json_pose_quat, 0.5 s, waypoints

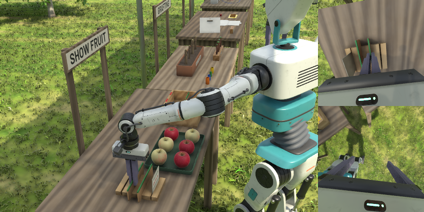R 377 -341 326, 0 0 -100, 0 -100 0, 128. L 137 756 50, 0 0 -100, 78 62 0, 5. Base. Camera -846 1275 926, 74 -50 -45, -57 -82 -4
{"right": {"position": [0.377, -0.341, 0.326], "rotation": [0.000, -1.000, 0.000, 0.000], "gripper": 0.128}, "left": {"position": [0.137, 0.756, 0.050], "rotation": [0.001, -0.434, -0.901, 0.001], "gripper": 0.005}, "base": [0.000, 0.000, 0.000]}

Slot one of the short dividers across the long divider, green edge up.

{"left": {"position": [0.137, 0.756, 0.066], "rotation": [0.001, -0.433, -0.901, 0.000], "gripper": 0.000}}
